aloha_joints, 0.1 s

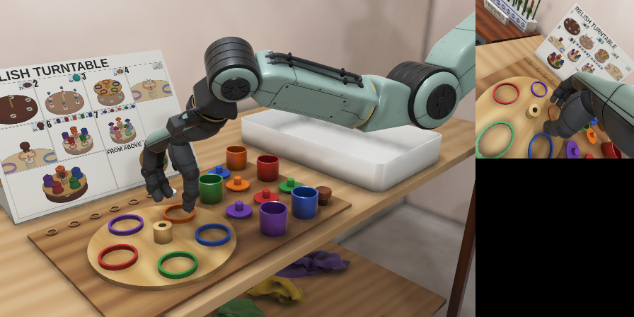R joints -67 48 60 -33 -90 58, 458 637 886, 0 -2 -100, 100 6 0, 46, tips 20 23 149, 30 89 150, 8 89 150, -13 48 80. Torso joints 574. Base. Camera -123 1044 1245, 67 -64 -38, -69 -72 -1
[-1.173, 0.843, 1.041, -0.573, -1.575, 1.010, 0.40, 0.020, 0.023, 0.149, 0.030, 0.089, 0.150, 0.008, 0.089, 0.150, -0.013, 0.048, 0.080, 0.574, 0.000, 0.000, 0.000]

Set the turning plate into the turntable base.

[-1.197, 0.899, 0.916, -0.571, -1.511, 1.060, 0.40, 0.020, 0.023, 0.149, 0.031, 0.088, 0.150, 0.009, 0.089, 0.150, -0.013, 0.048, 0.080, 0.574, 0.000, 0.000, 0.000]
